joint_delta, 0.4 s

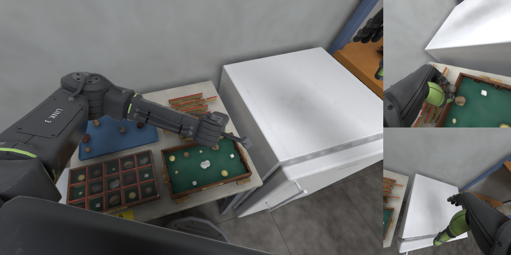R joints 95 58 -59 112 -104 98 -131, 471 -261 443, 0 0 -100, 100 0 0, 96, tips 15 -12 123, 21 106 124, 4 106 125, -13 107 122, -28 104 102. L joints 70 19 -105 104 22 -72 93, 463 -12 80, 9 -2 -100, -98 18 -9, 10, tips 16 -27 125, 16 -62 126, 6 -44 70, -10 -41 62, -21 -39 57. Torso joints 462. Base. Head 12 56. Camera 93 13 658, 54 11 -83, 20 -98 0

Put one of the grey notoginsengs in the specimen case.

R499500499502499499502500 L453435471384448597481490t501495499i501505499m500500501r500500500l500500500 T501 B500500500
